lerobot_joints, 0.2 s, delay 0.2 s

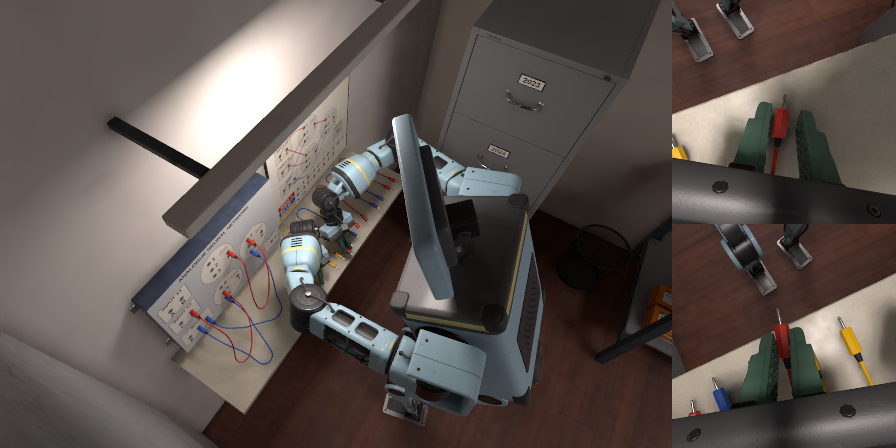R joints 106 38 -98 97 -70 80 79, 412 -143 57, -46 21 -86, 41 91 1, 11. L joints 110 -4 -109 63 -77 95 24, 459 7 39, -33 31 -89, 68 73 1, 22. Torso joints 402. Base. Camera 184 550 1346, 19 -50 -84, -93 -37 1
{"right_j1.pos": 105.6, "right_j2.pos": 38.0, "right_j3.pos": -97.7, "right_j4.pos": 97.4, "right_j5.pos": -70.5, "right_j6.pos": 80.5, "right_j7.pos": 79.1, "right_grip.pos": 10, "left_j1.pos": 110.4, "left_j2.pos": -4.1, "left_j3.pos": -108.9, "left_j4.pos": 63.4, "left_j5.pos": -76.9, "left_j6.pos": 95.2, "left_j7.pos": 23.8, "left_grip.pos": 20, "t1.pos": 401.9, "forward.pos": 0.0, "left.pos": 0.0, "turn_left.pos": 0.0}

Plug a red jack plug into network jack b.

{"right_j1.pos": 105.6, "right_j2.pos": 38.0, "right_j3.pos": -97.7, "right_j4.pos": 97.4, "right_j5.pos": -70.4, "right_j6.pos": 80.5, "right_j7.pos": 79.1, "right_grip.pos": 0, "left_j1.pos": 107.7, "left_j2.pos": -6.8, "left_j3.pos": -110.2, "left_j4.pos": 57.5, "left_j5.pos": -78.2, "left_j6.pos": 94.6, "left_j7.pos": 20.9, "left_grip.pos": 20, "t1.pos": 401.9, "forward.pos": 0.2, "left.pos": 0.2, "turn_left.pos": 0.0}
